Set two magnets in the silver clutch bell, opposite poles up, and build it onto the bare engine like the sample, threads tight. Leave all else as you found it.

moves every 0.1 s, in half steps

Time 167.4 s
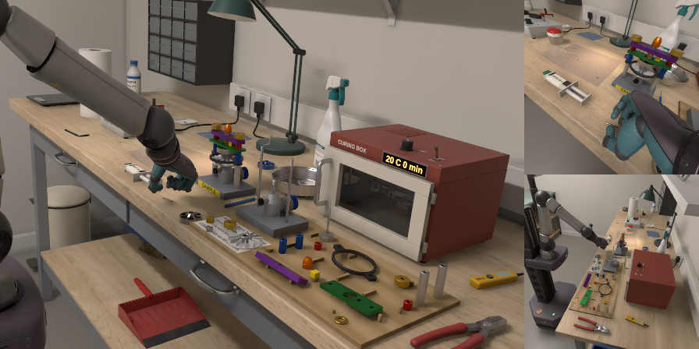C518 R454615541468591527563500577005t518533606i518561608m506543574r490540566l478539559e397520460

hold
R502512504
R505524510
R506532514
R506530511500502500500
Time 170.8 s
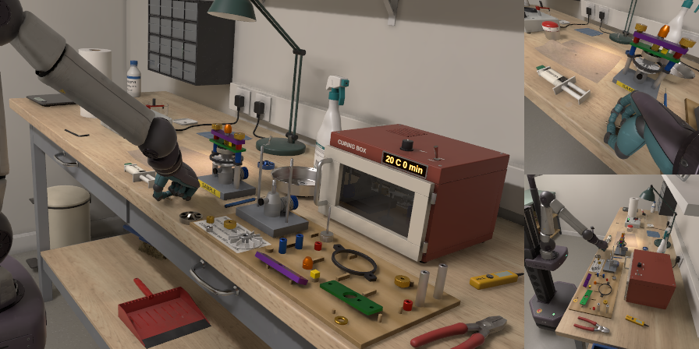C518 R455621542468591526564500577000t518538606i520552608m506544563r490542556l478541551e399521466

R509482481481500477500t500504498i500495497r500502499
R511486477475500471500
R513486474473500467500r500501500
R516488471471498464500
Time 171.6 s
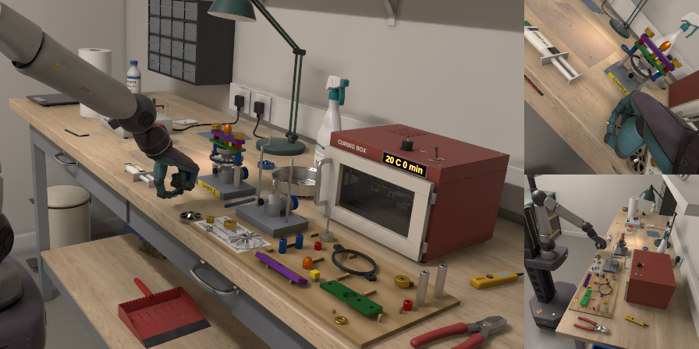C518 R460617533502600497563501577000t518538606i519552608m506545563r490543556l478542551e393520455

R523488467465500456500
R523488464462500453500t500506497i501494496
R526488461460500449500t500505497i501495497
R526488461459500448500
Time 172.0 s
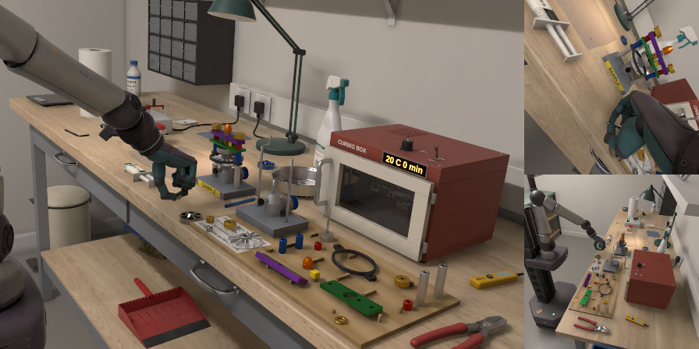C518 R465616527526594477564501577000t518538606i519552608m506545563r490543556l478542551e393520453

R527488462460498446500
R524490462459498448500t500506497i501494496
R522494468465498453500t501507496i502493495e483504542
R518498473469500460500t500505498i501495497
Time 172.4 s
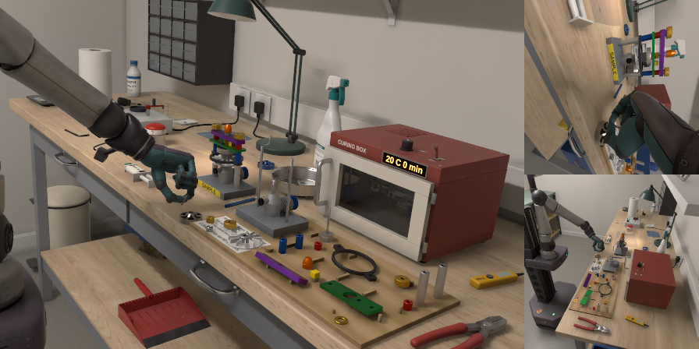C518 R469614521550576459563501577000t518538606i520552608m506545563r490543556l478542551e392520457

R512506481479500472500
R508514486
R504514490t501505497
R503510494
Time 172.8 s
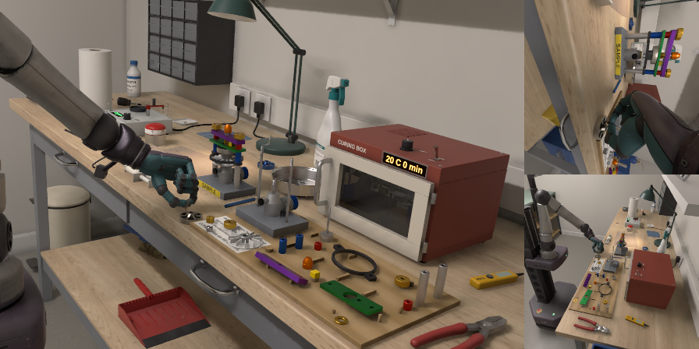C518 R471615518558566452563500577000t517538606i519552608m506545563r490543556l478542551e389521463

hold
hold
hold
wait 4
R499500499493498496500
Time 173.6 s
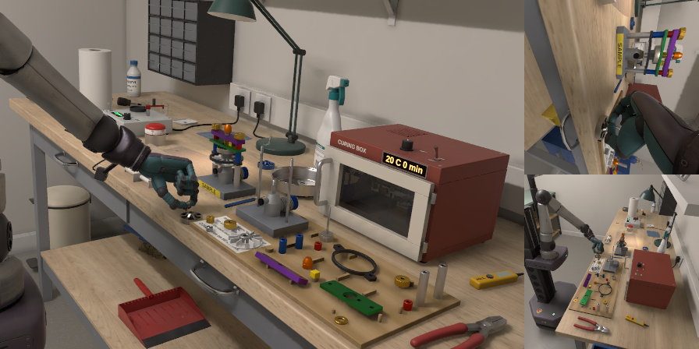C518 R472616518558565452563500577000t517538606i519552608m506545563r490543556l478542551e389521464

R497502500488498492500
R497504503483498489500
R497504503481498488500
R497504503480498486500
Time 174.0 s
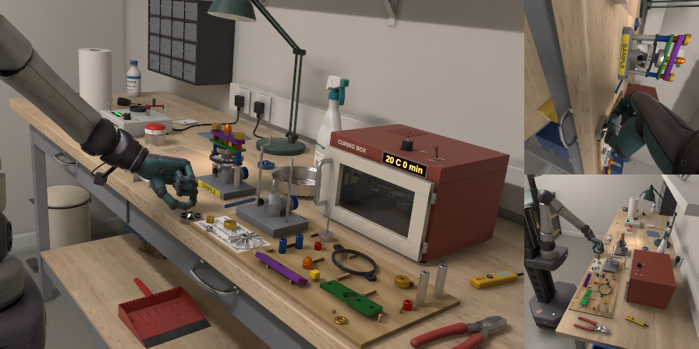C518 R471616518562559448563503578000t517538606i519552608m506545563r490543556l478542551e388522469

R496504502481498488500
R497502500487498491500
hold
hold
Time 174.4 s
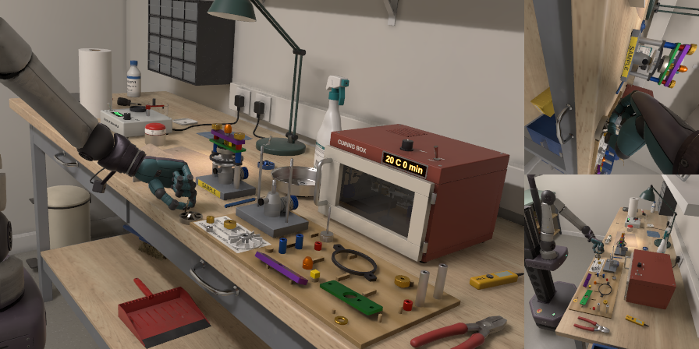C518 R471616519566551444562506578000t517538606i519552608m506545563r490543556l478542551e386523473

hold
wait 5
R500500500
R500502500
hold
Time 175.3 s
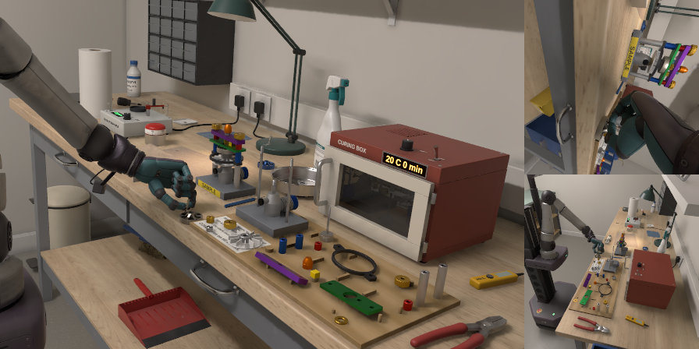C518 R471616519566550444562506578000t517538606i519552608m506545563r490543556l478542551e386523474

R500502497499500499500
R501502496496500496500
R500502497494500492500
hold
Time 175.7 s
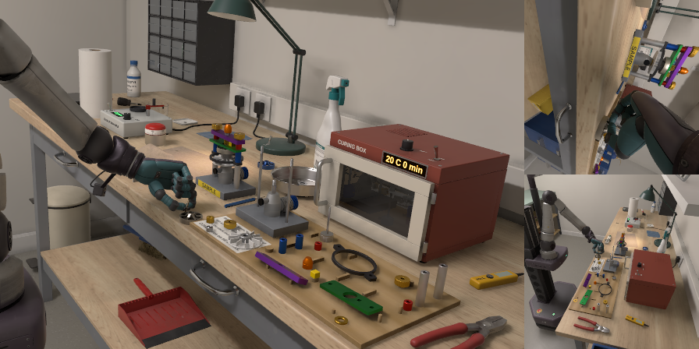C518 R471617519567547443562506578000t517538606i519552608m506545563r490543556l478542551e385524475

Rt502505497
R500500497499500499500t502506497i501494497
Rt503507496i502493496
Rt503509495i502492495
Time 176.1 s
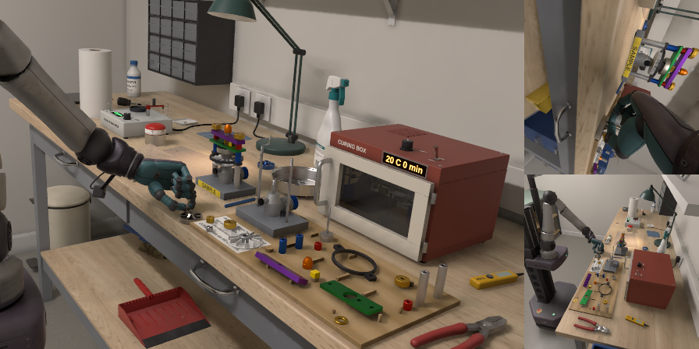C518 R471617519568546442562506578000t518538606i521552608m506545563r490543556l478542551e384524476

Rt502510495i501491494
Rt502511494i500490493
Rt502507496i501493495
Rt502504498i501496498
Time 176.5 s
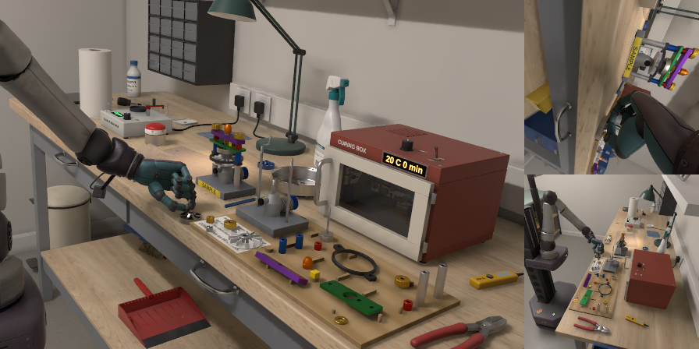C518 R471617519568546442562506578000t518538606i520552608m506545563r490543556l478542551e384524477

Ri500495497
Rt501505497
hold
Ri500496497
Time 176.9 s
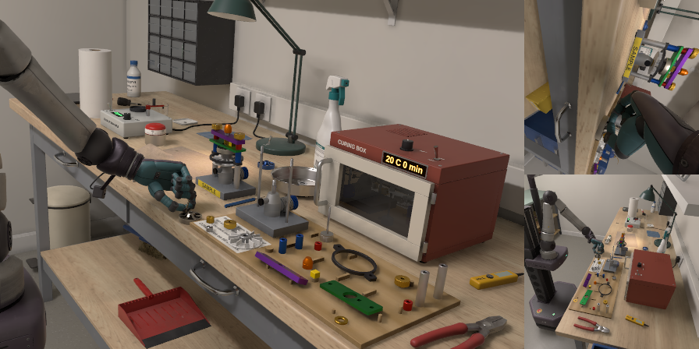C518 R471617519568546442562506578000t518538606i519552608m506545563r490543556l478542551e384524477

hold
hold
R501500499
R503500497
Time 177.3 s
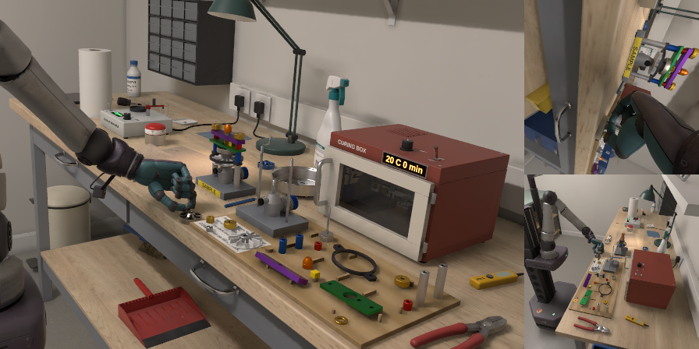C518 R471617519568546442562506578000t518538606i519552608m506545563r490543556l478542551e384524477

hold
hold
R501498499497500497500
R501500499496500493500
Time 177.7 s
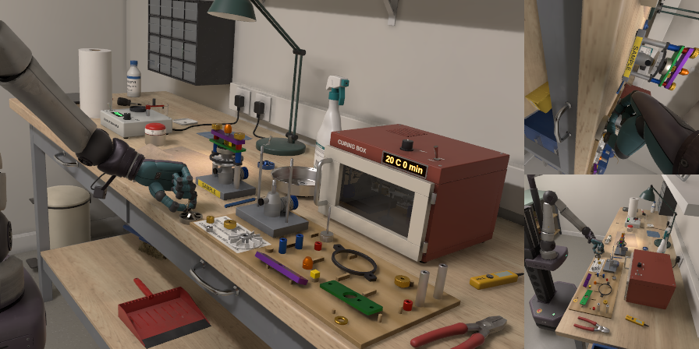C518 R472617519568545442562506578000t518538606i519552608m506545563r490543556l478542551e384524477

hold
R500500497
hold
hold
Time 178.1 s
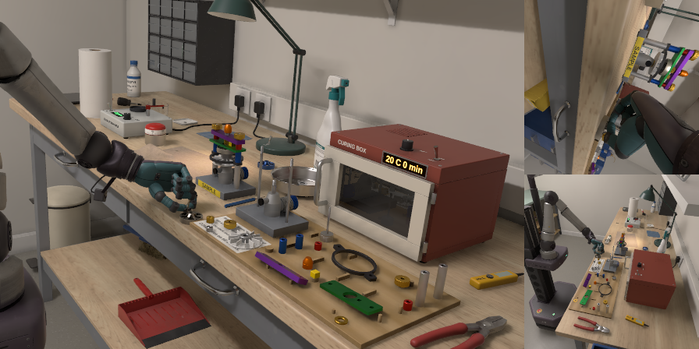C518 R472617519569542442562506578000t518538606i519552608m506545563r490543556l478542551e384525479

hold
hold
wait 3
R499498499496500496500
R499500499491500489500
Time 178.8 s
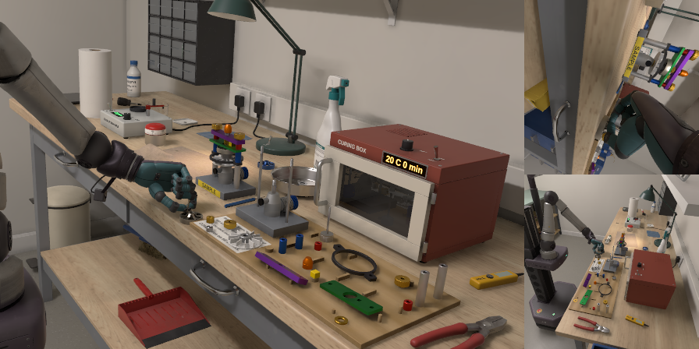C518 R472617519569542441562506578000t518538606i519552608m506545563r490543556l478542551e383525479

R497500500487500485500
R497502500485500483500
R497500500485500483500
R497502500487500482500
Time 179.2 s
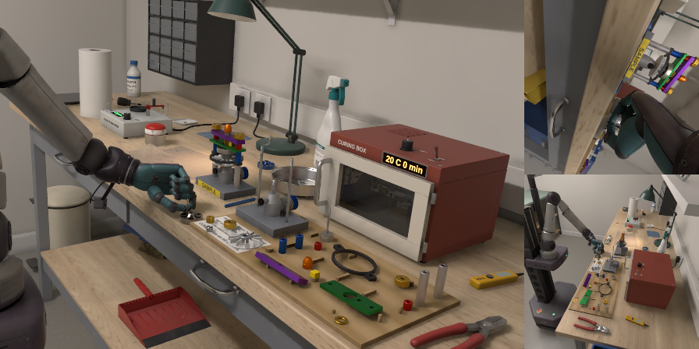C518 R471617519572531438563506577000t518538606i519552608m506545563r490543556l478542551e381528485

R497502500488500483500
R499502499490500488500
R499502499494500492500
R500500497
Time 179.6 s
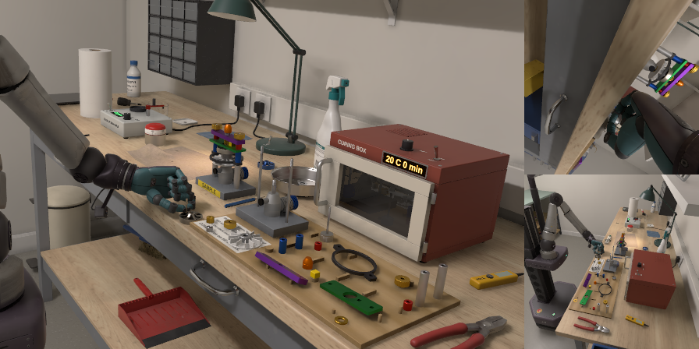C518 R471617519574522437564506577000t518538606i519552608m506545563r490543556l478542551e378531490

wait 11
R500500497
hold
hold
hold
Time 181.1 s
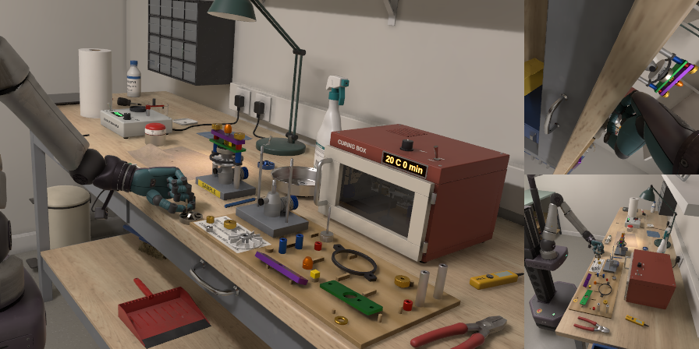C518 R471617519575521437564506577000t518538606i519552608m506545563r490543556l478542551e378531491

Rt500504498
hold
hold
R501500499502500504500
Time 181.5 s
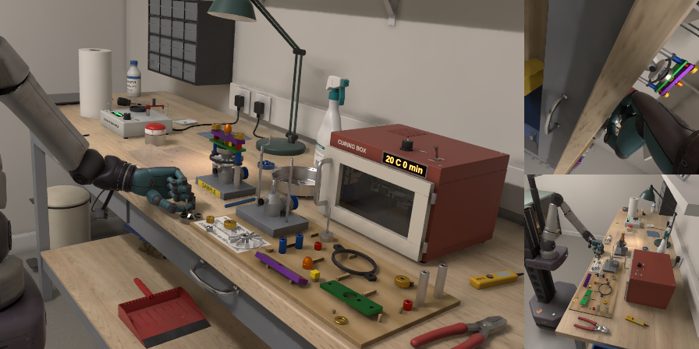C518 R471617519575521437564506577000t518538606i519552608m506545563r490543556l478542551e378531491

R501498499504500507500
R501498496507500510500
R501498496509500508500
R503498494509500508500
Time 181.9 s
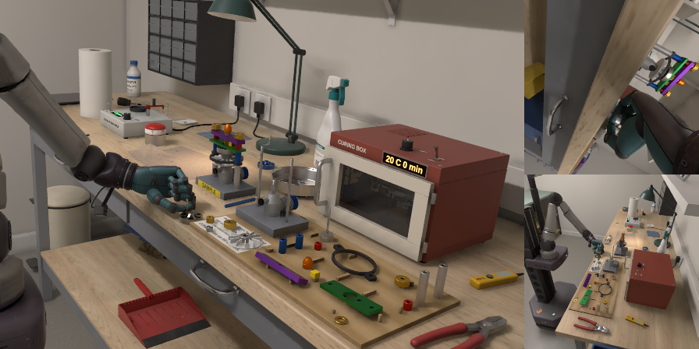C518 R471617519574526438563506577000t518538606i519552608m506545563r490543556l478542551e379529488

R503498494507500510500
hold
hold
hold
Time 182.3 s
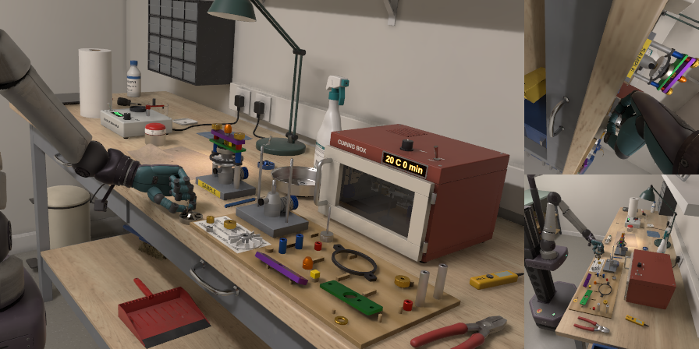C518 R472617518572531438563506577000t518538606i519552608m506545563r490543556l478542551e381528485

hold
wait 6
R499500499
hold
hold
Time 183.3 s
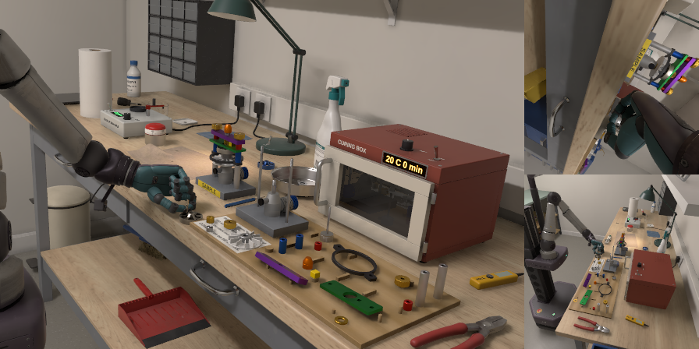C518 R471617518572531438563507577000t518538606i519552608m506545563r490543556l478542551e381528485

R500500500
hold
hold
hold
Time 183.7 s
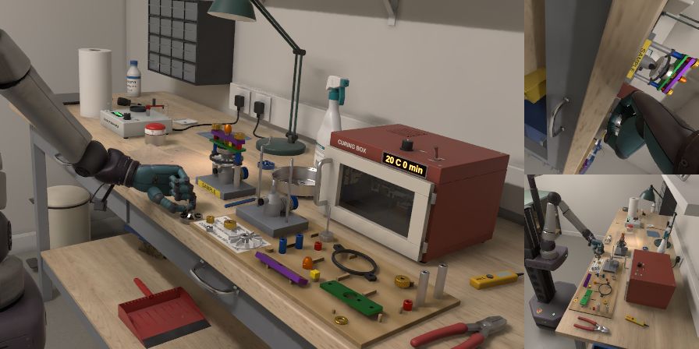C518 R471617519572531438563507577000t518538606i519552608m506545563r490543556l478542551e381528485

hold
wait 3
R500500497
hold
hold
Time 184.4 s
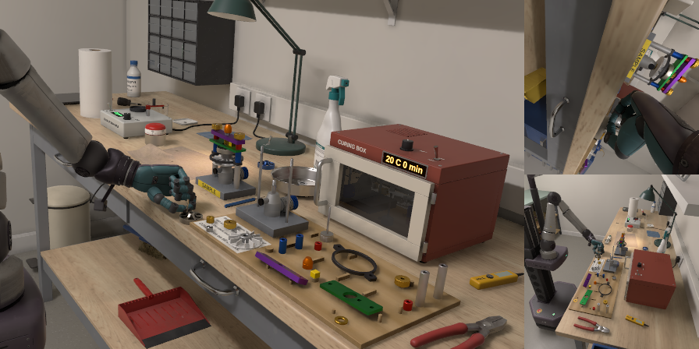C518 R471617519572531438563507577000t518538606i519552608m506545563r490543556l478542551e381528485

R499500499t500506497i501494497
R499500499501500501500t500505497i501495497
R500498497506500505500
R500498497509500508500t500506497i501494496
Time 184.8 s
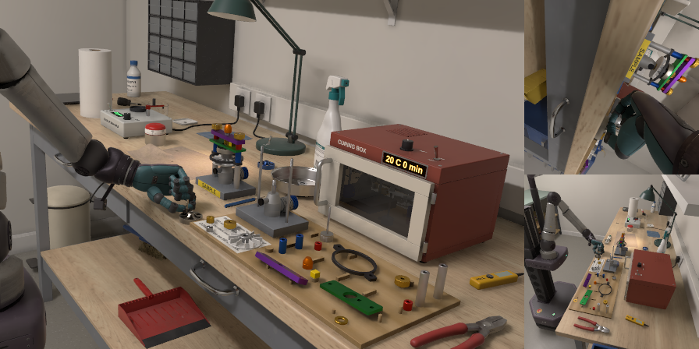C518 R471617519572533439563506578000t518538606i519552608m506545563r490543556l478542551e381528485

Rt500505498i501495497
R500498497504500504500
hold
hold
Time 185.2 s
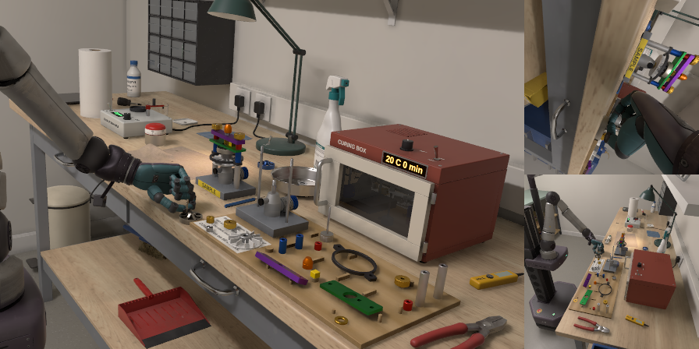C518 R471617519571537440563506578000t518538606i519552608m506545563r490543556l478542551e382527482

hold
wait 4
R503498497503500503500
R503498497503500506500
R501498496504500507500
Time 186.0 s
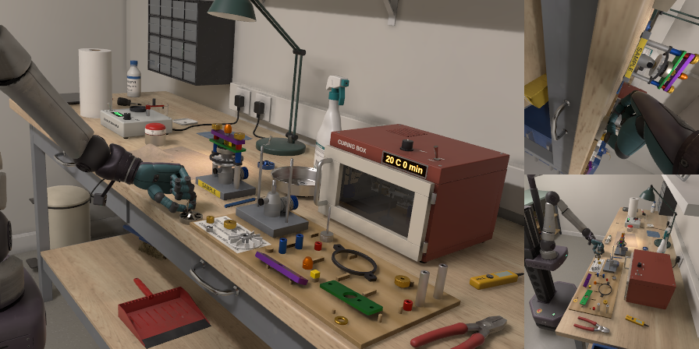C518 R471617519570538440563506578000t518538606i519552608m506545563r490543556l478542551e382526482

R501498496
R503498494504500504500
hold
R501500496503500503500
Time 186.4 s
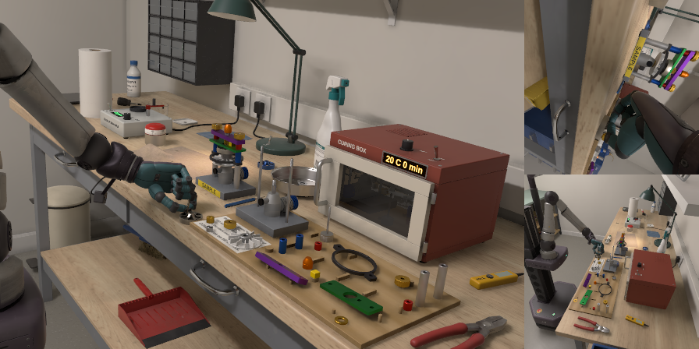C518 R472617518570541441562506578000t518538606i519552608m506545563r490543556l478542551e383525480

hold
hold
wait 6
R501498496
R503498494501500501500
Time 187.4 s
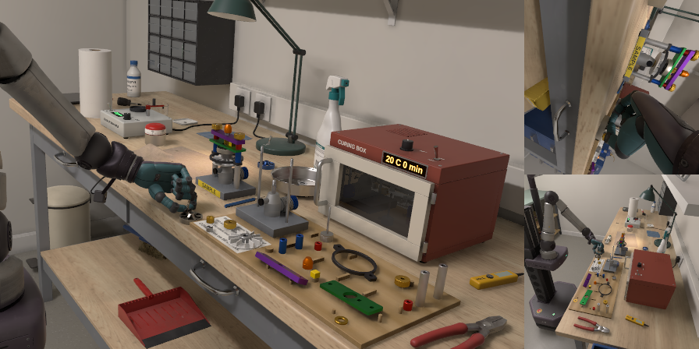C518 R472617518569542441562506578000t518538606i519552608m506545563r490543556l478542551e384525479

R504498493503500503500
R504498493504500504500
R504496493
R503494494504500504500
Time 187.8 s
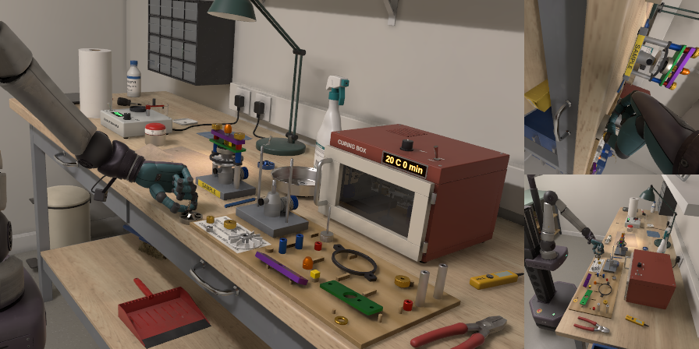C518 R472617518569544442562506578000t518538606i519552608m506545563r490543556l478542551e384525477

R504490496504500507500
R504486498509500511500
R506484503516500521500
R506482505525500529500
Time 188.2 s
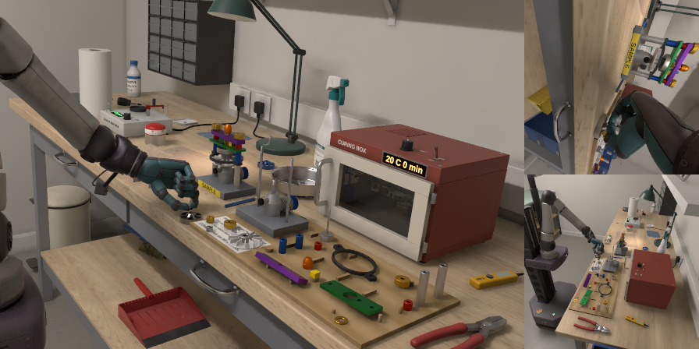C518 R473616518566550444562506578000t518538606i519552608m506545563r490543556l478542551e387523473

R507484507528500534500
R506484508528500532500
R504488507521500522500
R503492503
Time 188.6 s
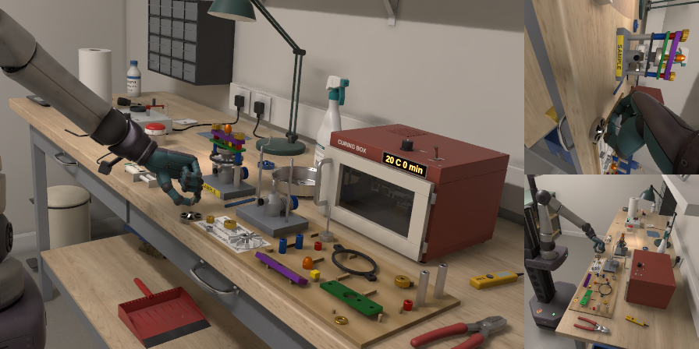C518 R473614520556568452561506579000t518538606i519552608m506545563r490543556l478542551e390521463

R503496500506500505500
hold
hold
hold
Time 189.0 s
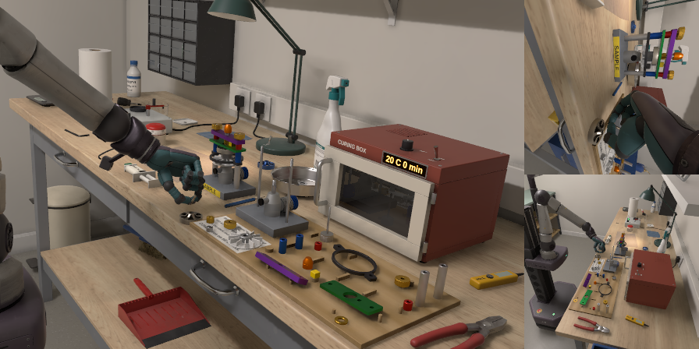C518 R474614520554570454561505579000t518538606i519552608m506545563r490543556l478542551e391521462

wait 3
R500478497
R500454497
R499414499
R499382499
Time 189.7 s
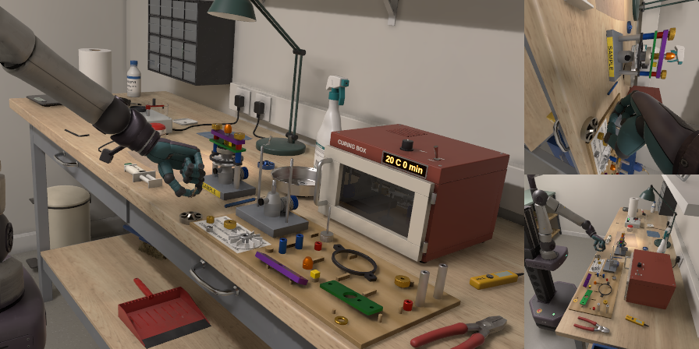C518 R474608520554570454561505579000t518538606i519552608m506545563r490543556l478542551e392520457

R496354510
R492344529502500504500
R487366570512502517500t500505497
R481400611525502532500t500506496i501494496
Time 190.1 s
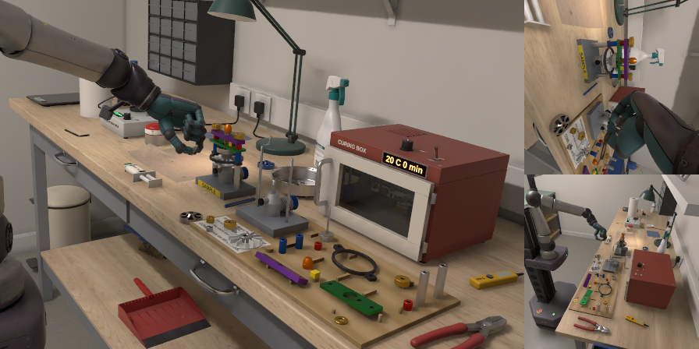C518 R473585524552573455561505579000t518538606i519552608m506545563r490543556l478542551e394520447

R476440645534502540500t501507496i502493496
R474468665540502543500t500504497i501495497e476512631
R473484672540502543500
R472492676540502543500t500506497i499494496
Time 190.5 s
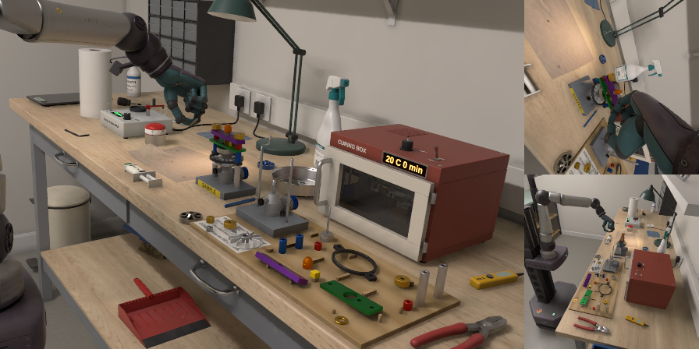C518 R468578549533589469561504579000t517538606i520552608m506545563r490543556l478542551e391521466

R473494675541502544500t501507497i501493496
R473498675541502544500t501508496i501492495
R474498673541502544500t501509495i502491494
R474502673541502544500t502510494
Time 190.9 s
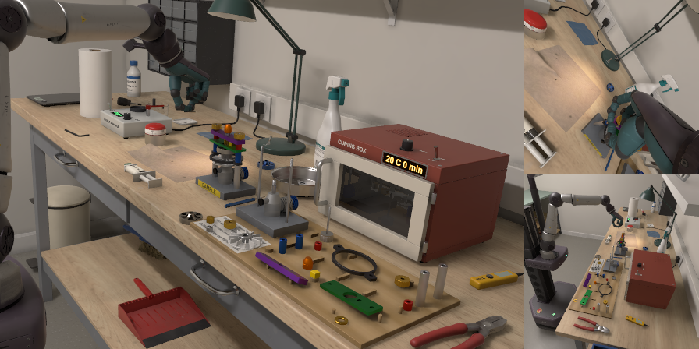C518 R462578578511599489561502579000t517538606i523550607m506545563r490543556l478542551e394527486

R474506673541504547500t503511493
R476518666541504547500t503510494i501491493
R479556642535502541500
R484600611526502530500
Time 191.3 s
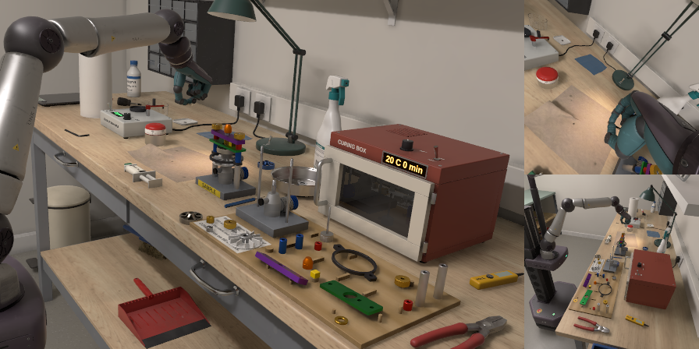C518 R457581606487599509562501579000t517538606i519551608m506545563r490543556l478542551e403537502

R489640570518502519500
R494660536e505530535
R498658511
R499642499
